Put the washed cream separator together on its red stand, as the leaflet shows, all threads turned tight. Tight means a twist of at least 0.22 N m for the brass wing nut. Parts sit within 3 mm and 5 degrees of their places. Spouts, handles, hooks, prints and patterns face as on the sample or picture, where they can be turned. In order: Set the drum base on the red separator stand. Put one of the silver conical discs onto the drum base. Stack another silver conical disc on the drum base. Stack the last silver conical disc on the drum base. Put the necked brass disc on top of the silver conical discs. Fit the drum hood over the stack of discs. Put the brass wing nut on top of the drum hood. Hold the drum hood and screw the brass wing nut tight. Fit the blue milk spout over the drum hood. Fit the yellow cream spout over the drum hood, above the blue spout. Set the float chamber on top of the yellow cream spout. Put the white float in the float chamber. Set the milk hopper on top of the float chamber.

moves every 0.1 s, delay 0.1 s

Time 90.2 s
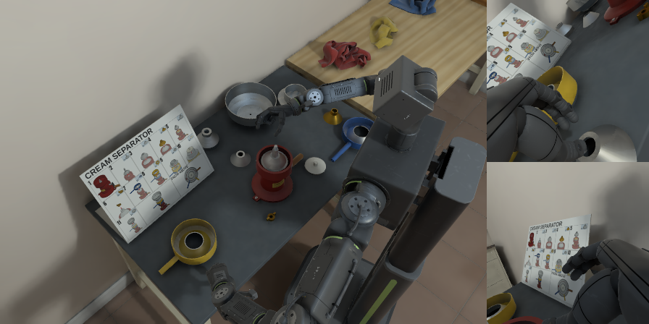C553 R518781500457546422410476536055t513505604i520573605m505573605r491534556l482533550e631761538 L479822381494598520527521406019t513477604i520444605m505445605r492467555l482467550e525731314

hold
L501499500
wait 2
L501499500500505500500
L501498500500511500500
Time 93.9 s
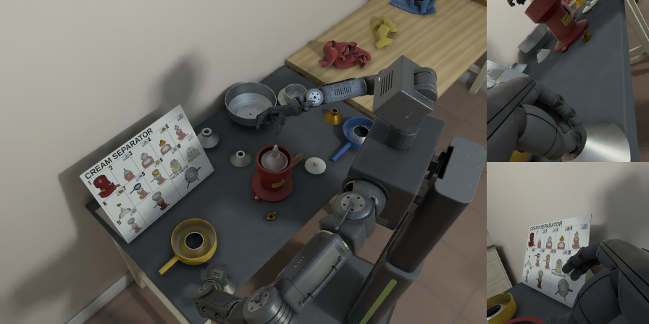C553 R518781499457545422410476536055t513505604i520573605m505573605r491534556l482533550e631761538 L481827383504598520479520404003t513468604i520453605m506452605r492467553l482467548e511734325

R500502479e493498503 L503468504r500500498
R500502479e494504499 L505463509501501499500m500505498r500500498l500500498
R501501480e495509496 L509463517
R501501484e497510495 L514466527502502499500t501489496r500500498l500499498
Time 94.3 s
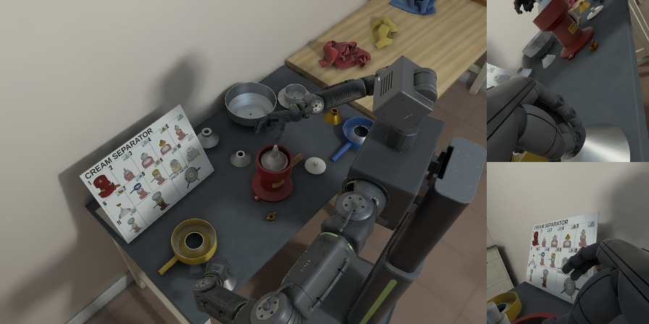C553 R518782493456545422410475536055t513505604i520573605m505573605r491534556l482533550e629760539 L481818385504598520479521404002t513469604i520454605m505453604r492467551l482467546e515732321

Re498507496 L519468539502503499500
R500500496e498504498 L523468548503503499500
Re499501500 L526467554503504499500r500499498l500499499
L527466556503504499500
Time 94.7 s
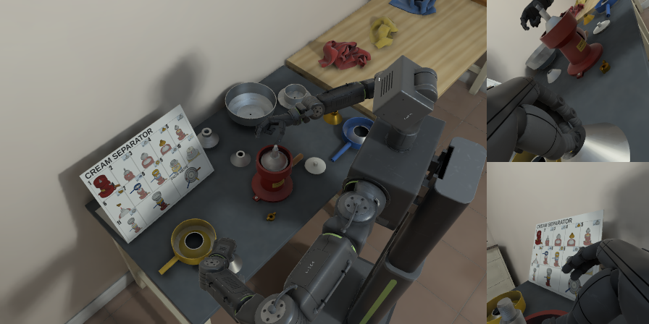C553 R518783489456545422410476536055t513505604i520573605m505573605r491534556l482533550e629763537 L487808397506597522477523406002t513469604i520453605m505453605r492467549l482466544e517730319

L527466557503504499500
L528466557503503499500
L528466557504503499500
L528466557504503499500t502489496r500499499
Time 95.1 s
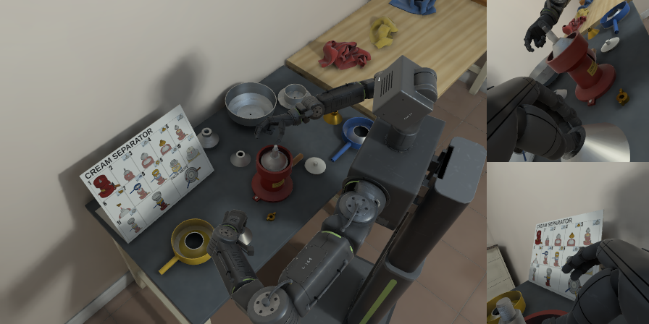C553 R517783489456545422410476536055t513505604i520573605m505573605r491534556l482533550e628763537 L495797416508597524473525407002t513469604i520453605m506453605r492466548l482465543e513729323

L528466557504504499500
L528466557503504499500
L528466557503504499500
L528466557503503499500r499499500
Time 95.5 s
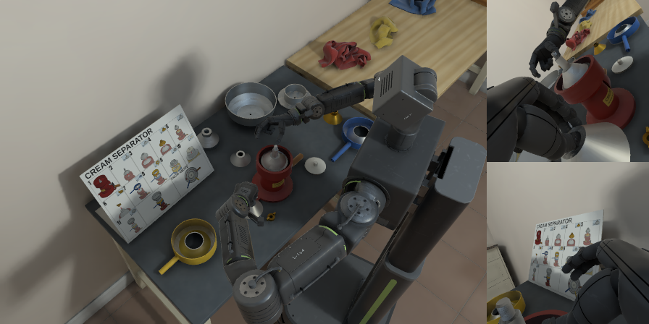C553 R517783490456545422410476536055t513505604i520573605m505573605r491534556l482533550e628763537 L504786434510596527469529409002t513469604i520453605m506453605r492465547l482465543e504728332

L528466557503503499500
L528466557503503499500e473477554
Re500500500 L528466557504503499500e476471558
L528466557504503499500e481468561
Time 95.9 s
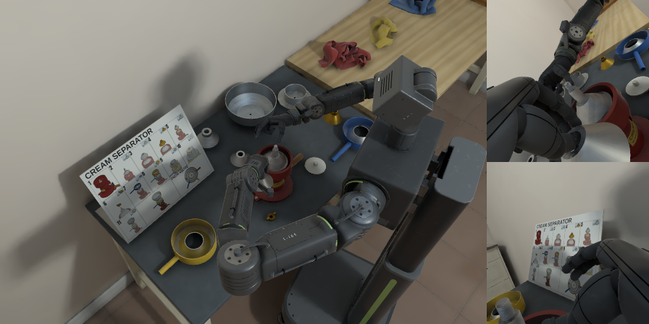C553 R517783490456545422410476536055t513505604i520573605m505573605r491534556l482533550e628763537 L513775453512595529466532411002t513469604i520453605m506453605r491464547l482465543e494722347

L527466556504503499500e486467561
L525470552503503499500e491472557
L523475546503503499500e496476552
R501499499501500500500e499501500 L518484537
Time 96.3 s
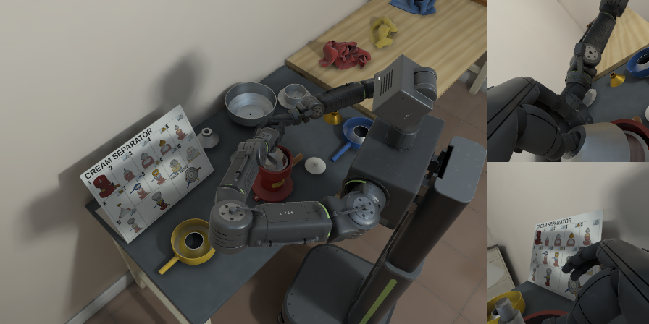C553 R518783490456545422410476536055t513505604i520573605m505573605r491534556l482533550e628763537 L521765471514594532464535414002t513469604i520453605m506453605r491464547l482465543e489711366

Re499500500 L513494527
R501499498 L509507517501501500500
L505520510
L503527504501501500500
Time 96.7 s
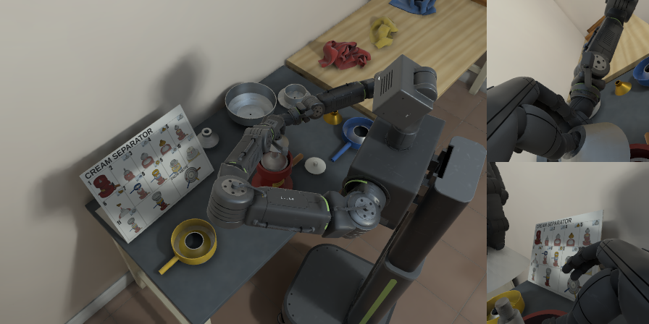C553 R518783490456546422410475536055t513505604i520573605m505573605r491534556l482533550e629763537 L526764480515593533462536415002t513469604i520453605m506453605r491464547l482465543e489706379

L501528501
L501521499
L501513499
hold
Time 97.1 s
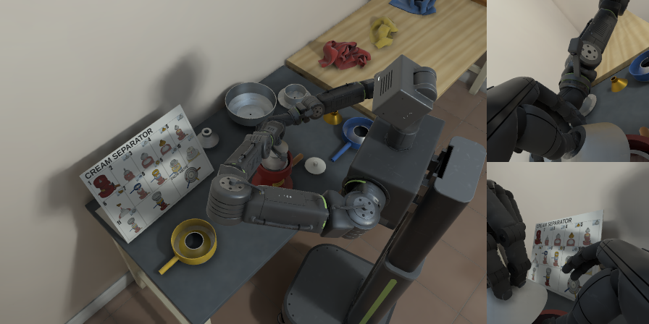C553 R518783490456546422410475536055t513505604i520573605m505573605r491534556l482533550e629763537 L526772481516593534462537415002t513469604i520453605m506453605r491464547l482465543e488709383

hold
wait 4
R500499498 L501499498
R500499497
hold
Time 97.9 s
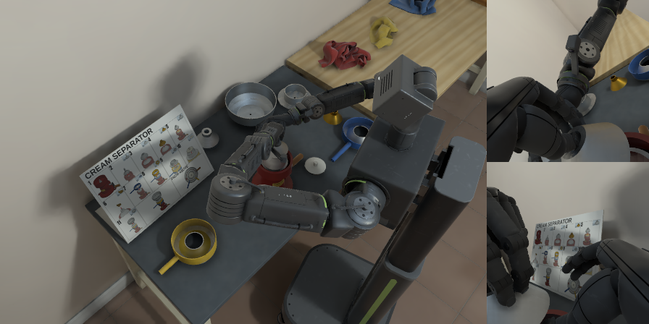C553 R518783490456546422410475536055t513505604i520573605m505573605r491534556l482533550e629763537 L526773481515593534462537415002t513469604i520453605m506453605r491464547l482465543e488709383

L502499498
hold
hold
R501499499
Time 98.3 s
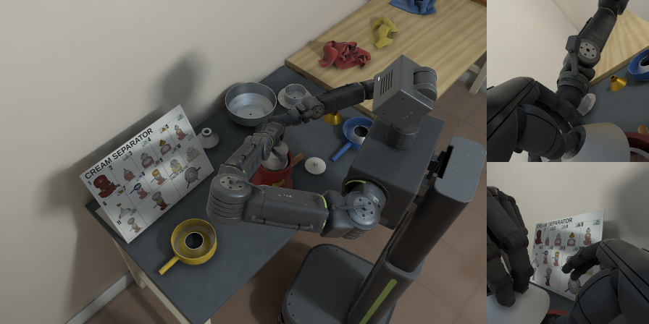C553 R517783489456546422410475536055t513505604i520573605m505573605r491534556l482533550e628764537 L526773481515593533462537415002t513469604i520453605m506453605r491464547l482465543e488709383

Lt501495498i499503499m500502499
Lt501500500i500501500m500501500
Lt500501500i500499500m500499500
Lt500501500i500498500m500498500
Lt500501500i500497500m500497500
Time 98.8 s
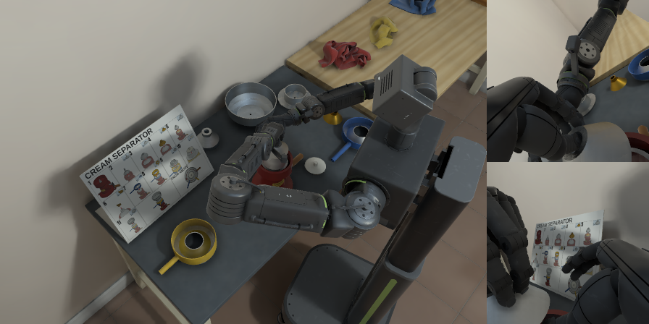C553 R518783489456546422410475536055t513505604i520573605m505573605r491534556l482533550e629764537 L526773481515593534462537415005t514471604i520453606m506453605r491464547l482465543e488709383

Lt500502500i500497500m500497500
Lt500506500i500494500m500494500r500500502l500500501
Lt499506500r500501503l501502503
Lr500502506l500502504
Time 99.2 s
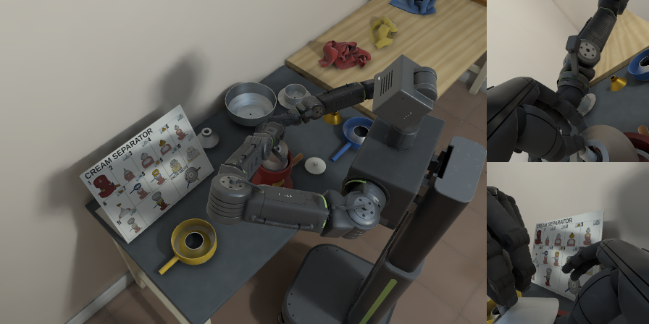C553 R518783489456546422410475536055t513505604i520573605m505573605r491534556l482533550e629764537 L526773481515593534462537415010t513472604i520449605m506449605r491464547l482465543e488709383

Lt499505500l500501502
Lt499505501r500500503l500500501
Lt499506501r500500502l501500501
R500501499 L500498498
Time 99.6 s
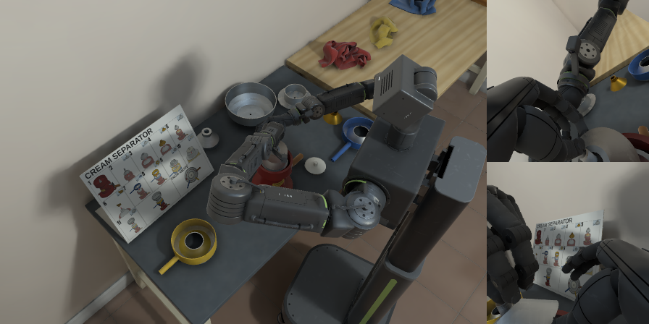C553 R518783489456546422410475536055t513505604i520573605m505573605r491534556l482533550e629764537 L526773481515593534462537415017t513475604i520445605m506446605r491466553l481467547e488709383

R501506500 L499494495t500506501r500500502l500500501
R501511501 L498490493t500506501l500500501
R501514502e495491506 L497486491l500500501
R500514504500501500500e491482511 L498485491t500499500m500499500l500500501
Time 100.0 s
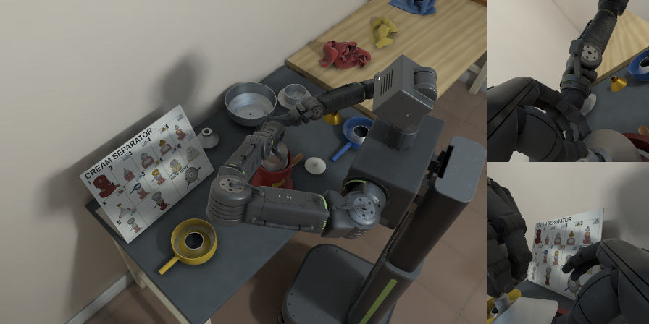C553 R518784490456546422410475536055t513505604i520573605m505573605r491534556l482533550e628763537 L525771480515593533462537415021t512479605i520445605m506446605r491466555l482467548e488710381

R500511508e486470516 L498485491t500496500l500500501
R502507512e486464518 L499488493
R503502514e488466515 L500492495l501500501
R503499512
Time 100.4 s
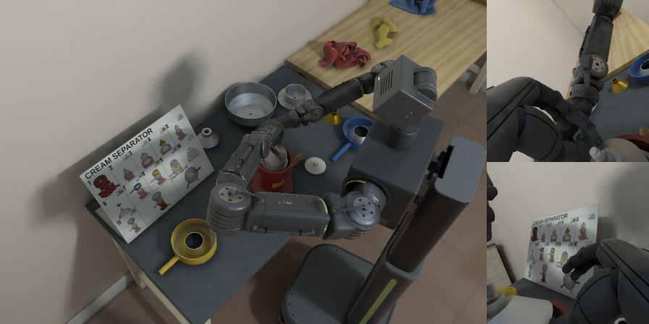C553 R517788492456545423410475537055t513505604i520573605m505573605r491534556l482533550e625756541 L524767477515593534462537415020t512478605i520445605m506445605r491466555l482467549e488710376

hold
hold
hold
hold
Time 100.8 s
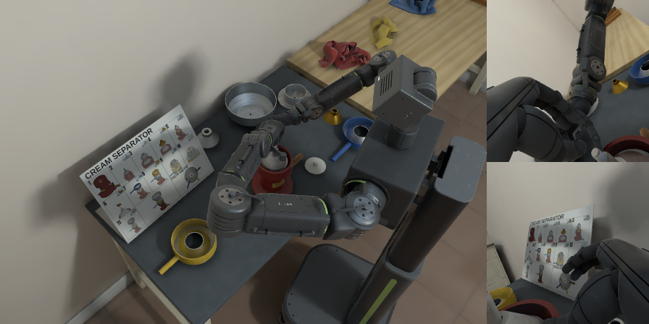C553 R518788495456545423410475537055t513505604i520573605m505573605r491534556l482533550e624749544 L524766477515593534462537415019t512477605i520445605m506445605r491466555l482467550e488710375

hold
R501494504 L499496499500499499500t500505500i500494500m500495501
R501489509 L498493499500498497500t500511500i500489500m500489501
R499488512503498500500 L494495499500496493500t500516500i500484500m500484501
R497492512505497500500 L491501499500494490500t500514500i500486500m500486500
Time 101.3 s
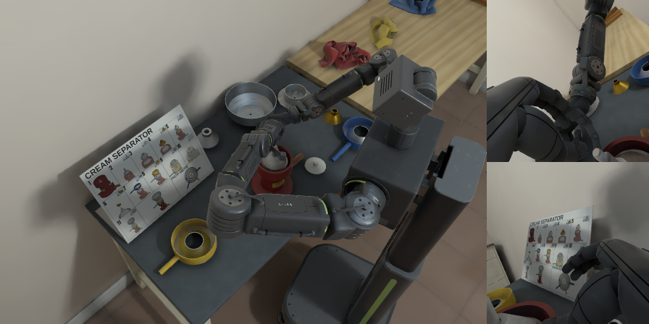C553 R518787497456545423410475537055t513505604i520573605m505573605r491534556l482533550e623747545 L524765477516593534463537415028t512481605i520440605m506440606r491466555l482467550e488711375

R492500511510495500500 L487507499500492485500
R488508509514494499500 L484510500500490482500
R485513507517492499500 L483512500500489480500
R484516506520491500500 L483513499500489480500
